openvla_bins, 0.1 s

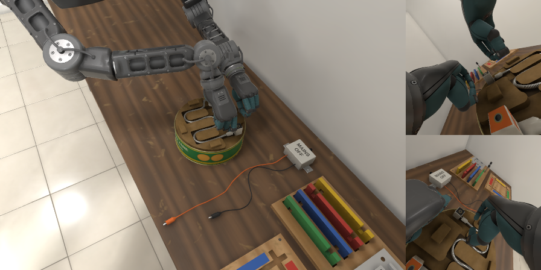R 58 -36 920, -8 51 85, 50 76 -41, 11, tips 17 29 106, 17 67 108, 7 43 74, -10 40 66. L 140 -57 973, 20 91 37, -36 -28 89, 0, tips 17 -40 106, 20 -51 107, 6 -44 68, -10 -41 60. Base. Camera 826, 3 -61 -79

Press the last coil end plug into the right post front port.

130 132 129 129 132 134 38 128 127 128 128 128 128 128 128 128 128 128 128 128 133 125 128 132 134 1 128 128 128 128 128 128 128 128 128 128 128 128 128 128 128
